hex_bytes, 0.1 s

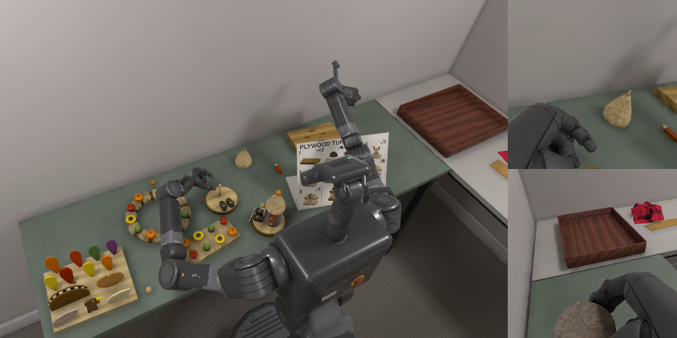R 479 1098 1405, 2 77 64, 100 0 -3, 54, tips 16 10 124, 24 79 125, 7 79 125, -10 43 56, -22 42 51. L -73 1258 1019, 80 57 17, 21 0 -98, 27, tips 15 -18 124, 15 -76 126, 6 -44 74, -10 -40 66, -22 -39 60. Base. Camera 1374, 6 75 66, 100 -7 0

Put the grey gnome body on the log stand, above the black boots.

80080080080080080096D8008008008008008008008008008008008008008008008057FF7E7800800800B8B800800800800800800800800800800800800800800800800800800
